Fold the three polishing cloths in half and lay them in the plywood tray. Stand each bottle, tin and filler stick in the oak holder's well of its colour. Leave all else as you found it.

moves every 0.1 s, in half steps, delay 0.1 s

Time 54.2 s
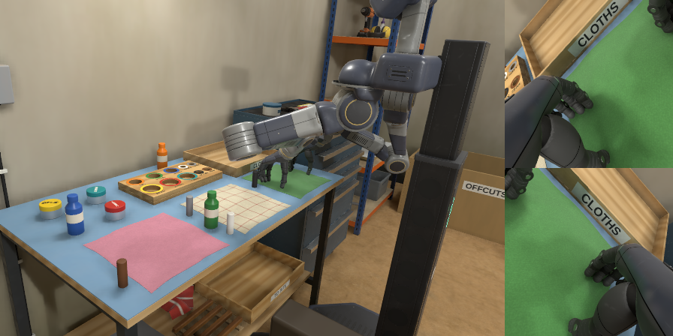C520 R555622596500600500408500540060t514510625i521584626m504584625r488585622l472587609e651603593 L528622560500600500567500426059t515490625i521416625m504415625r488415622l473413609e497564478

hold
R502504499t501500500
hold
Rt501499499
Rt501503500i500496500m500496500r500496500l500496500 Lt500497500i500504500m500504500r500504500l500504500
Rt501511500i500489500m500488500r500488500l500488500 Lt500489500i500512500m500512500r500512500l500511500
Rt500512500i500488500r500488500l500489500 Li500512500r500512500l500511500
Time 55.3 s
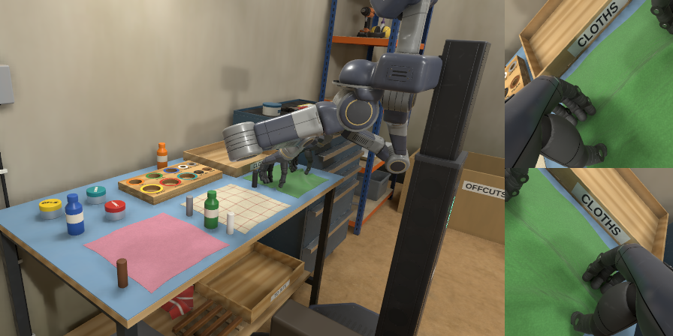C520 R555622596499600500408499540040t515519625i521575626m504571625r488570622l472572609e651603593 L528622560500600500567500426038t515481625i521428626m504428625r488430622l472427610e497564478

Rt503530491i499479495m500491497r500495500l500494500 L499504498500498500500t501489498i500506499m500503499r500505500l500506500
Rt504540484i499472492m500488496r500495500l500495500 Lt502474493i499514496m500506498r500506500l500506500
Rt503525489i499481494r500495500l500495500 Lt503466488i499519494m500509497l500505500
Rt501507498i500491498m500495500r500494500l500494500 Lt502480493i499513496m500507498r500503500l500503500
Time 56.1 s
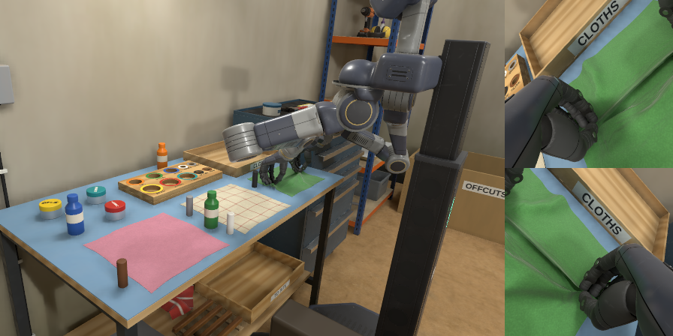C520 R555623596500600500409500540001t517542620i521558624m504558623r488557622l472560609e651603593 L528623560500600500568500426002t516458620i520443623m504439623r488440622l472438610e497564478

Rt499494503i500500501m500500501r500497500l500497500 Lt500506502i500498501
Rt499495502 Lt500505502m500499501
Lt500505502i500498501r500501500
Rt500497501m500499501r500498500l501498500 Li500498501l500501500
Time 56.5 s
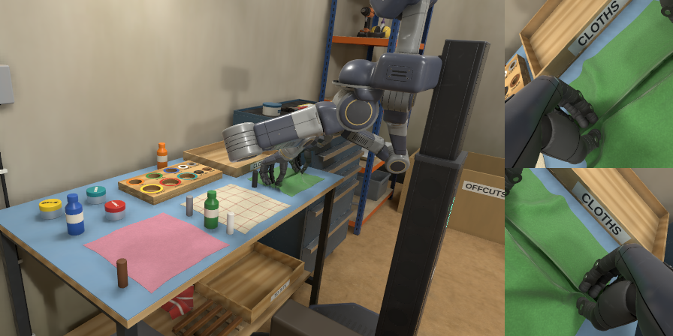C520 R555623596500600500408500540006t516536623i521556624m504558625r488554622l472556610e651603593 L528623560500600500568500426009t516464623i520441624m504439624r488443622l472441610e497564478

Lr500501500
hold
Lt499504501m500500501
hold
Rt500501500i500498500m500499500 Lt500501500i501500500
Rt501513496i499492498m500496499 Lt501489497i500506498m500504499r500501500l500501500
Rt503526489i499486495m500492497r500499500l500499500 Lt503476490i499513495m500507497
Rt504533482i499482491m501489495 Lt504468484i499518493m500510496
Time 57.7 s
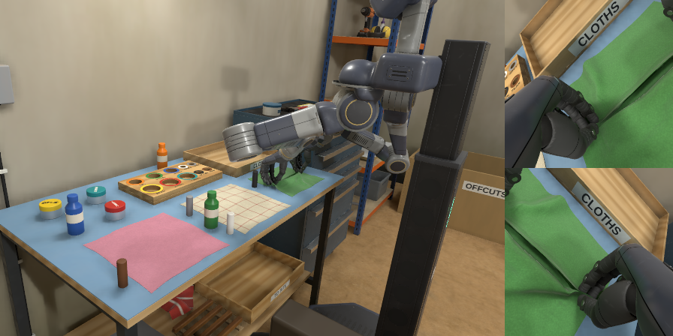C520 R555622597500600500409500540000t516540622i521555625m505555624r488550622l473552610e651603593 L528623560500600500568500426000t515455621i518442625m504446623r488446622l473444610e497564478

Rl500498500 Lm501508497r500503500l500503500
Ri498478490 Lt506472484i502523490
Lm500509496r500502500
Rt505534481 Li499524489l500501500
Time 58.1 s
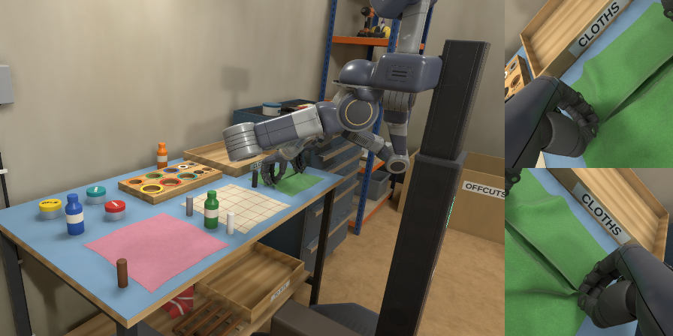C520 R555622596499600500409500540000t516539623i521554625m503554625r488549622l473550610e651603593 L528622560500600501567500426000t517453621i522443626m504446624r488449622l472447610e497564478

Ri498478490m502488495r500499499 Lt503473484
Rl500499500 Li497523490l500501500
R502498496t504535481r500499500 L500500496r500501500
R502494499i498478489 L500494496m501510496
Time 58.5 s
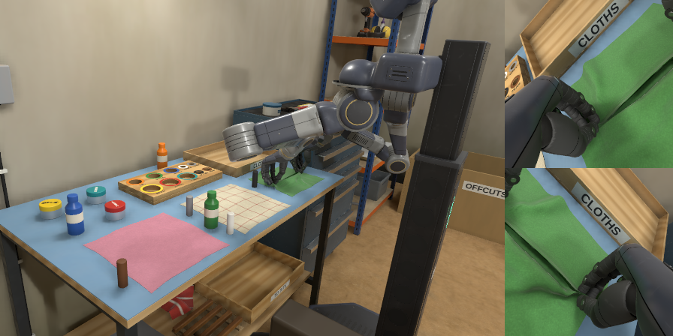C520 R555622596500600500409500540000t516539623i521554626m506553625r488548621l472549610e651603593 L528622560500600500567500426000t517454621i522444626m504446624r488450622l472448610e497564478

R502490499i499477489r500499500 L499490498t503472483i497523489l500501500
R502486499t504536480i498477489m499488494 L499488498i497523489r500501500
R502484499 L501486497t505477486r500501500l500502500
R502484499 L501484497
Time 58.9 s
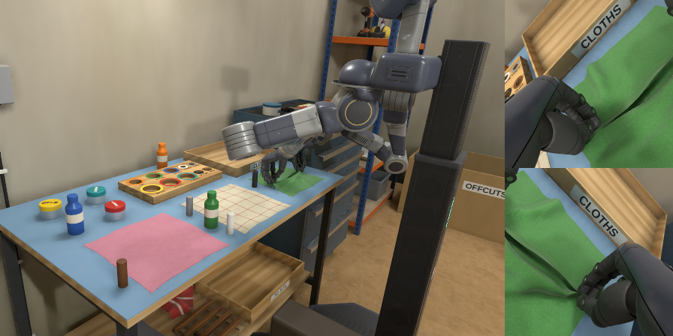C520 R555620596500600500408500540000t516539623i521554626m505553625r487547621l472549610e649603594 L528620559500600500568500426000t515448619i522447625m504450623r488451622l472449610e497563478

R503480501i498477489 L502480499m501507497r500501500
R502476499 L502476499i497521490r500498500l500497499
R502474499t504537480 L502474499e493482504
R502474499i498477489 L501472497t505477486i497522490
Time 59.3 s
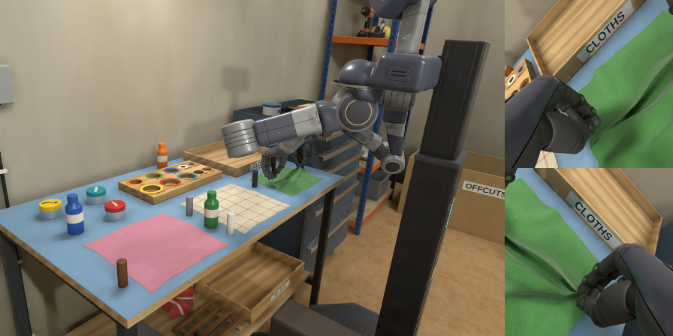C520 R556615597500600500408500540000t516539623i521554626m505553625r487547621l472549610e646604594 L528615559500600500568500426000t515448619i523447625m505450624r488450622l472448609e496561478

R502474499 L501472497t504483491i496517492m500506497
R502474499i498476488m500487493 L502474499t502491495i498513495m500503499
R502482499 L502482499t500498498i498508497m499501499
R502492499t505538479m502487494 Lt499507502i497501501m500499501
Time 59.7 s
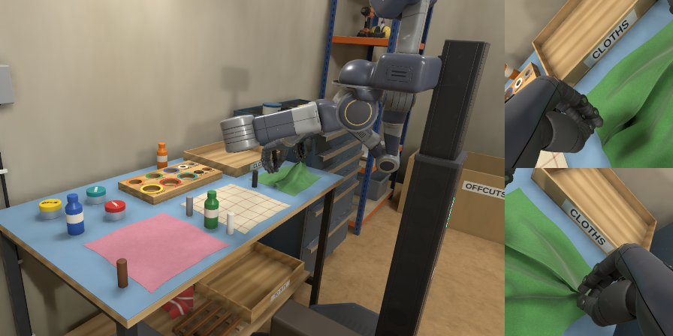C520 R556610597500600500408500540000t516540623i521554626m501551625r488547621l472549610e643604597 L528610559500600500568500426000t515448619i525449625m504450624r488450622l472447609e495558479

Ri498475488 Lt499510502i497500501m500498501
hold
hold
Lt499505502i500501500
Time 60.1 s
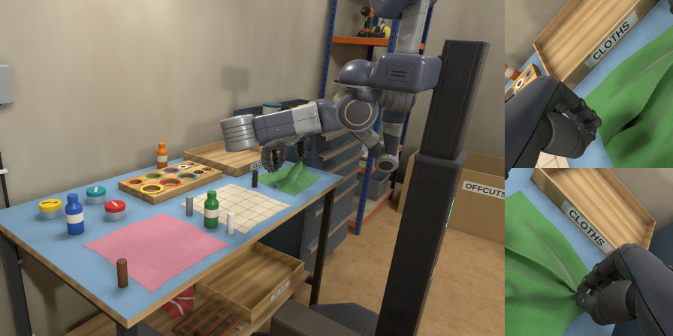C520 R556610597500600500408500540000t517540624i521554626m503551625r488547621l472549610e643604597 L528610559500600500568500426000t514455620i522448626m504449625r488450622l472447609e495558479

hold
L502500499t500503501i501495501m500498500r500498500l500499501
L504504500t500511502i501488503m499491502r500491500l499491502
L506508499t501520502i501480501m500483501r500480500l500482501
L506508499500498500500t501521501i500480501m500481500r500478500l501484500
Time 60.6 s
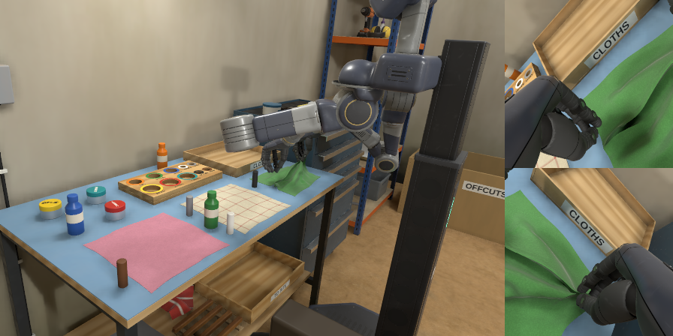C520 R556610597500600500408500540000t517540624i521554626m504551625r488547621l472549610e643604597 L528610559500600500568500426007t513464623i523442628m503442626r488444622l471441610e495559479

L505508501i499485499r500485500l501487499
L507510500t500506500i499493498l501492499
L507510500500498500500i499498498m500498500
L504508500t501500501i499500498
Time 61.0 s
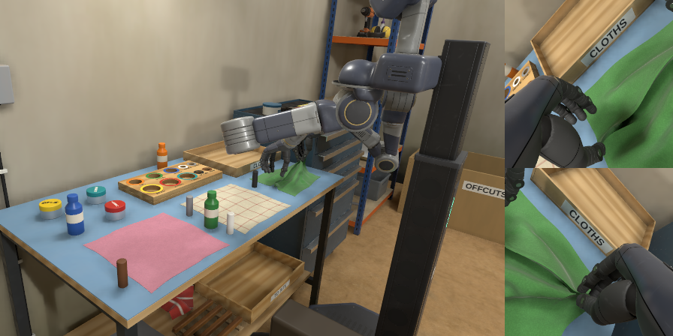C520 R556610597500600500408500540000t517540624i521554626m504551625r488547621l472549610e643604597 L529613560500600500568500427041t514481623i522425626m504426625r488425622l472424609e496561480

L504508500
L507508500
L507508500500498500500
L504510500
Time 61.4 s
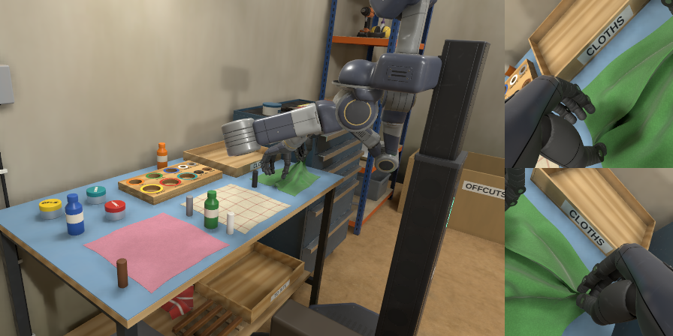C520 R556610597500600500408500540000t517540624i521554626m504551625r488547621l472549610e643604597 L530614560500600500569500428041t515481624i521425625m504426625r488425622l473423609e497562481

L504510500
L504510500
L503512498
L502512499
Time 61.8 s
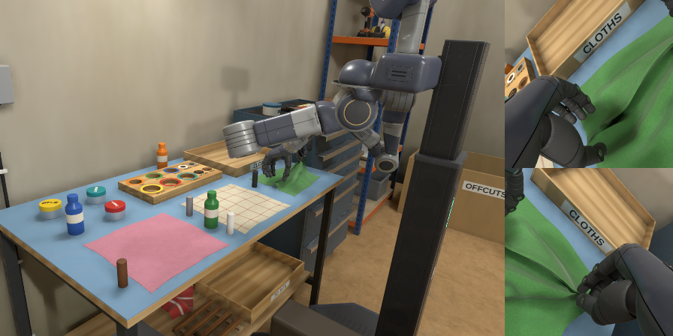C520 R556610597500600500408500540000t517540624i521554626m504551625r488547621l472549610e643604597 L531617560500600500570500428040t515481624i521425625m504426625r488425622l473423609e497564482

L502512499
L502512499e501500502
L501512497e501498502
L501510497
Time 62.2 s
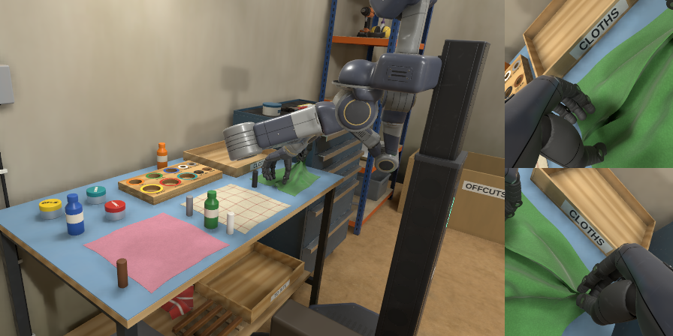C520 R556610597500600500408500540000t517540624i521554626m504551625r488547621l472549610e643604597 L531620560500600500570500428040t515481624i521425625m504426625r488425622l473423609e497564482

L500510500
L500512500
L502510499
hold
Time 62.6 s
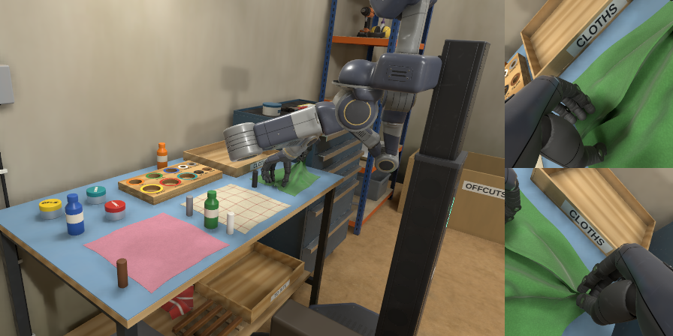C520 R556610597500600500408500540000t517540624i521554626m504551625r488547621l472549610e643604597 L531622560500600500570500428040t515481624i521425625m504426625r488425622l473423609e498565481

hold
Lt500495500i500504500m500505500r500506500l500504500
hold
Lr500506500l500505500
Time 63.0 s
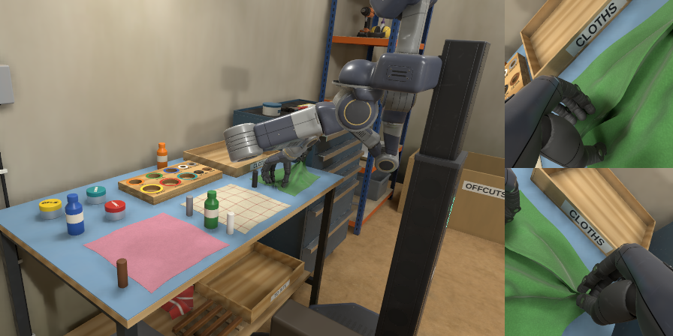C520 R556610597500600500408500540000t517540624i521554626m504551625r488547621l472549610e643604597 L531622560500600500570500428036t515479624i521428625m504428625r488429622l473426609e498565481

Lt500496500i500504500m500505500r500506500l500505500
Lt500496500m500505500r500506500l500505500
Lt500495500i500503501m500503500r500506500l500505500
Lt500495500i500503501m500500499r500506500l500505500
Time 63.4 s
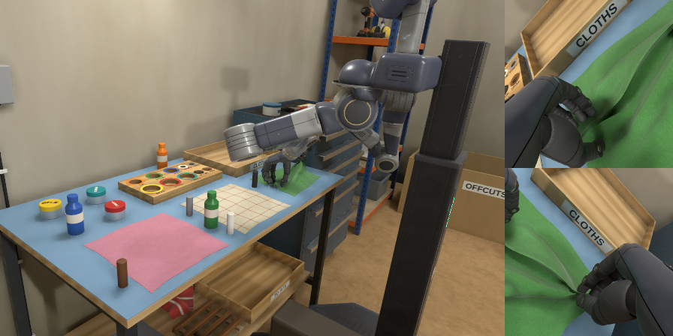C520 R556610597500600500408500540000t517540624i521554626m504551625r488547621l472549610e643604597 L531622560500600500570500428029t515475624i521432625m504429626r488437622l472432609e498565481

Lt500495500i500505500r500506500l500505500
Lt500495500i500507500r500506500l500505500
Lt500495500i500508499r500506500l500505500
Lt500495500i500503499r500506499l500505500
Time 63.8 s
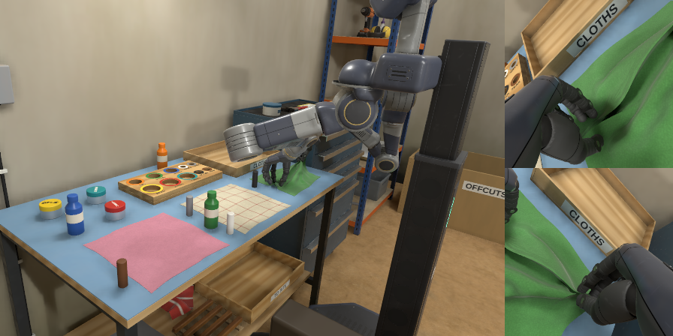C520 R556610597500600500408500540000t517540624i521554626m504551625r488547621l472549610e643604597 L531622561500600501570501428022t515469624i521434627m504429625r487444622l472439609e498565481

Lt500495500r500506499l500506500
Lt500495500r500506500l500506500
Lt500494500l500506500
Lt500494500r500503500l500506500
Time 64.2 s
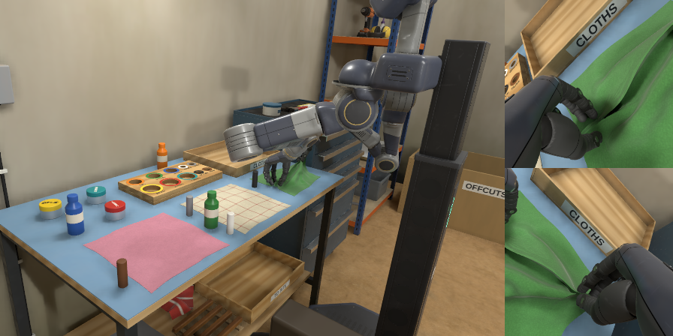C520 R556610597500600500408500540000t517540624i521554626m504551625r488547621l472549610e643604597 L531622560500600500570500428018t515465625i521435626m504429625r487451622l472446609e498565481

Lt500493500l501505500
Lt500496499i500502500r500494500l500499500
Lt501491497i499504499m501502500r500486500l501487500
Lt501487495i499506498m501503499r500488500
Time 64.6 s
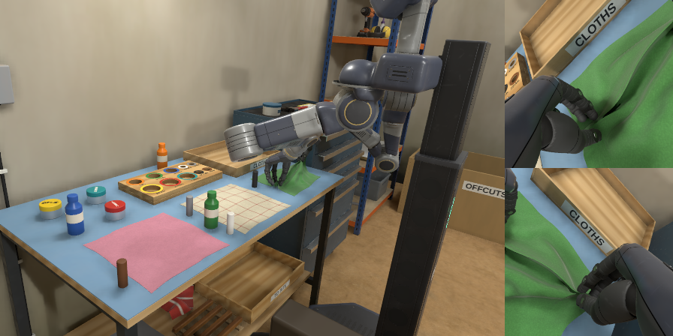C520 R556610597500600500408500540000t517540624i521554626m504551625r488547621l472549610e643604597 L531622560500600500570500428013t515461625i521437625m504430625r487446622l472446610e498565481

Li500506499m500503500
hold
Li500504499
Lm500501500
Ll500501500
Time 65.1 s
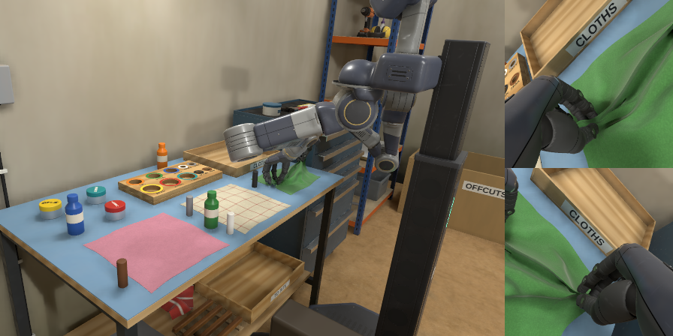C520 R556610597500600500408500540000t517540624i521554626m504551625r488547621l472549610e643604597 L531623560500600500570500428003t515454623i521439625m504433625r487439622l473438610e498565481

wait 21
L502500496
L502498496
hold
L502498499
L502496499
hold
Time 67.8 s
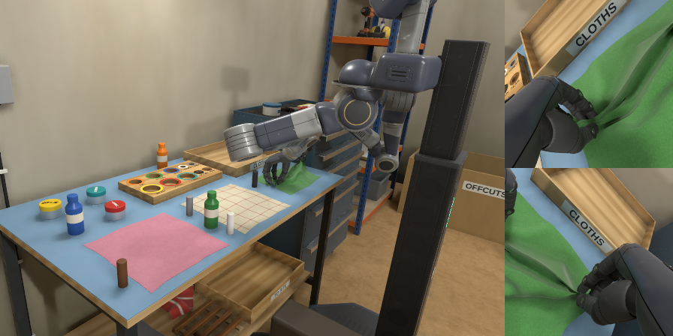C520 R556610597500600500408500540000t517540624i521554626m504551625r488547621l472549610e643604597 L531622560500600500570500428003t515454622i521439625m504433625r487439622l473438610e498565481

L502496499
L500496500
L500496500
L502496499
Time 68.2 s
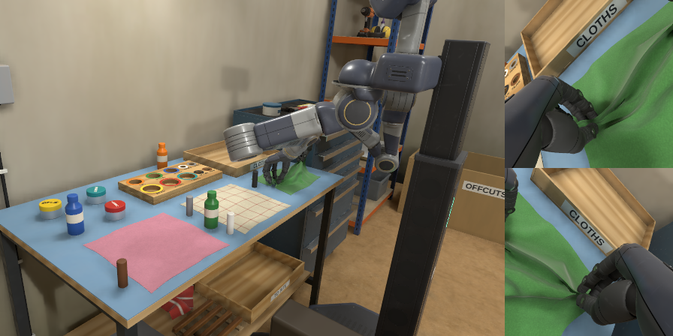C520 R556610597500600500408500540000t517540624i521554626m504551625r488547621l472549610e643604597 L531622560500600500570500428003t515454622i521439625m504433625r487439622l473438610e498565481

L502494499
L501494497
L501496497
L501492497
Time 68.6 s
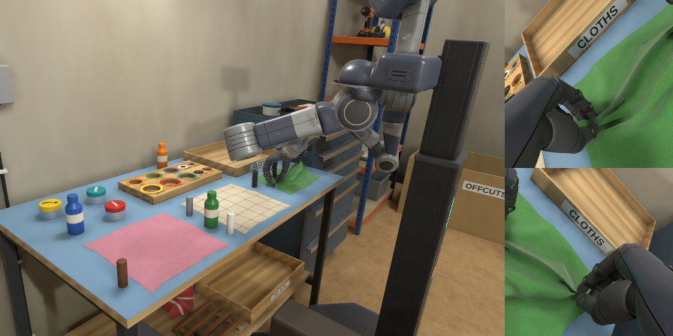C520 R556610597500600500408500540000t517540624i521554626m504551625r488547621l472549610e643604597 L531621560500600500570500428003t515454622i521439625m504433625r487439622l473438610e498565481

L499488498
L499486498
L499482498501502502500
L501480497
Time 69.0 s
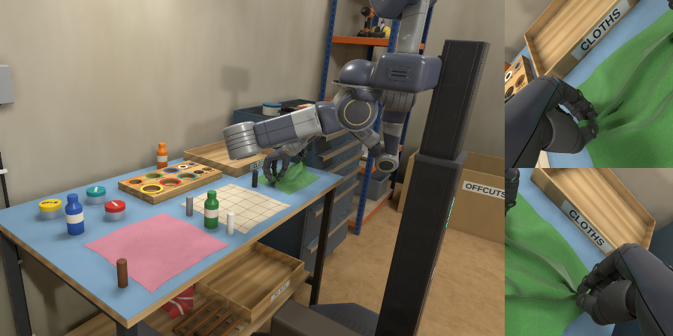C520 R556610597500600500408500540000t517540624i521554626m504551625r488547621l472549610e643604597 L531618560500600500569500428003t515454622i521439625m504433625r487439622l473438610e497564481

L500480496500502500500
L498482497e495484499
L499482498500502500500
L501480497
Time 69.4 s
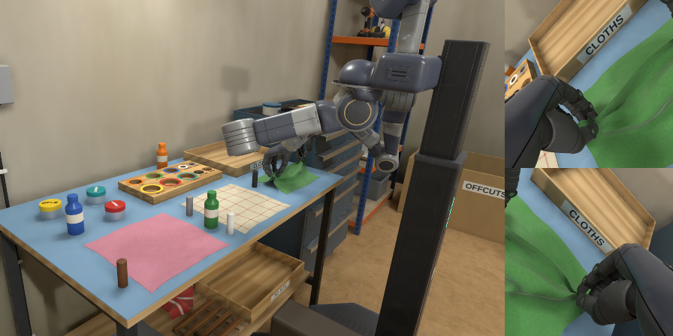C520 R556610597500600500408500540000t517540624i521554626m504551625r488547621l472549610e643604597 L530614560500600500568500427003t515454622i521439625m504433625r487439622l473438610e496561481

L501482497500502500500
L499484498
L499486498
L501492497
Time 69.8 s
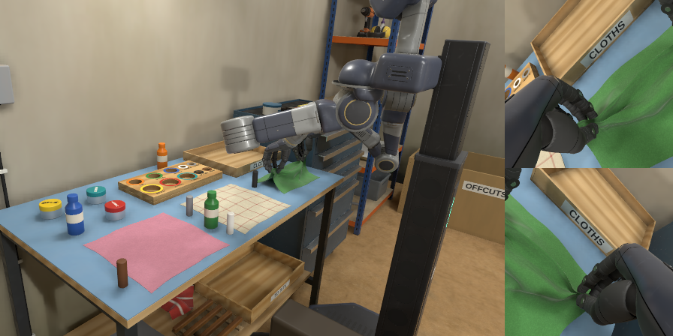C520 R556610597500600500408500540000t517540624i521554626m504551625r488547621l472549610e643604597 L530610559500600500568500426003t515454622i521439625m504433625r487439622l473438610e496559480

L501496497
hold
L502498499
hold
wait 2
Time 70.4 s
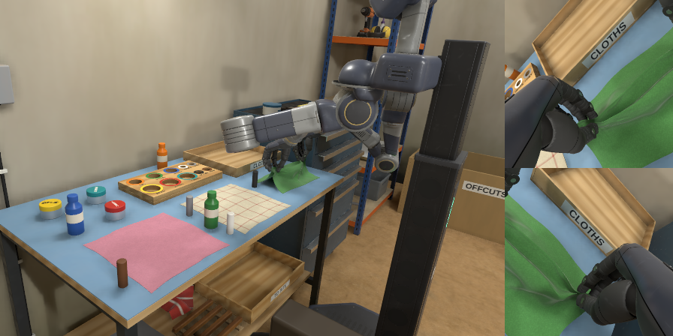C520 R556610597500600500408500540000t517540624i521554626m504551625r488547621l472549610e643604597 L530610559500600500568500426003t515454622i521439625m504433625r487439622l473438610e496559480

R502496499 L502496499
R502492499 L502492499
R501486497 L502486499
R501482497501500502500 L502482499501502502500
R502474499 L502476499
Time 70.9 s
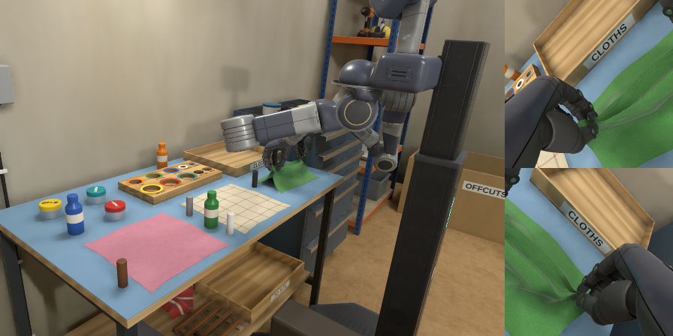C520 R556607597500600500408500540000t517540624i521554626m504551625r488547621l472549610e641603599 L530607559500600500567500426003t515454622i521439625m504433625r487439622l473438610e495558480

R502468499501500502500 L500470500501500502500e495480507
R500466500502500503500 L500466500
R500466500 L500464500502500503500
R500464500503500501500 L500464500
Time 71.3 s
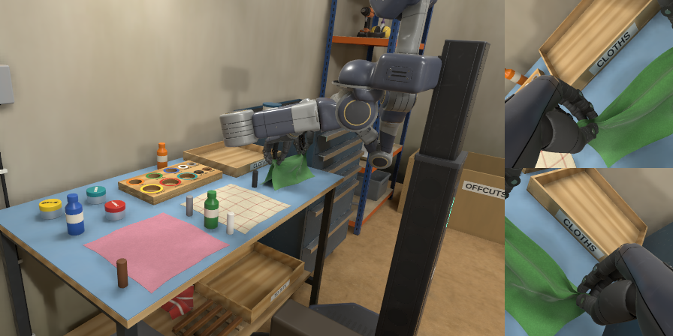C520 R555601597498600501409498541000t517540624i521554626m504551625r488547621l472549610e636601604 L529601559498600501567502426003t515454622i521439625m504433625r487439622l473438610e494554482

R498464501504500502500 L500464500501500502500
R496466505 L496466505501500502500
R492468507501498502500 L493468508502500503500
R488470511502500503500 L488468511503500505500
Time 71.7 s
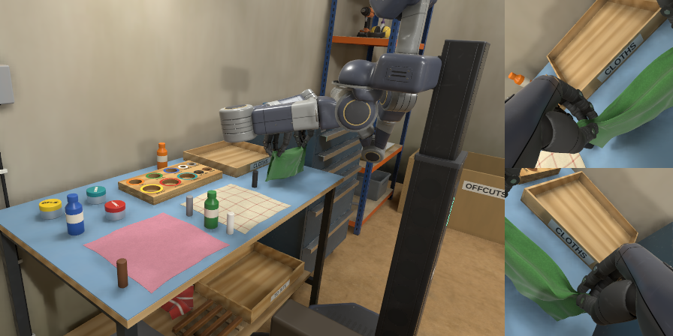C520 R554593598496600503409496540000t517540624i521554626m504551625r488547621l472549610e631596611 L529593560497600502567504426003t515454622i521439625m504433625r487439622l473438610e494551483

R484472516503500505500 L483470514505500504500e498482501
R480474521506500506500 L477474520506500506500e498482501
R474476524507500508500 L473478525504500507500e498484504
R472480528504500507500 L472482528504500507500e500490507
